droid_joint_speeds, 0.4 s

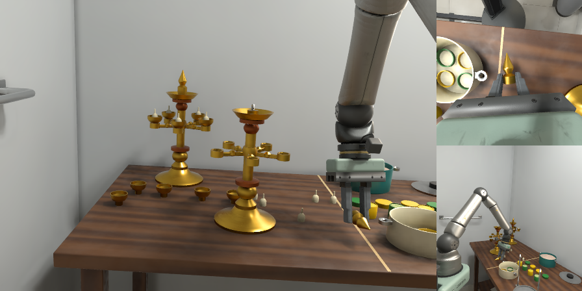R joints 10 35 -26 116 18 51 -15, 374 -203 53, -24 16 -96, 54 84 0, 26. Torso joints 480. Base. Camera -4 566 376, 71 -67 -23, -68 -73 5

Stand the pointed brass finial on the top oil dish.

[-0.19, -0.05, -0.04, -0.31, -0.35, 0.61, -0.20, 1.00, 0.000, 0.000, 0.000, 0.000]
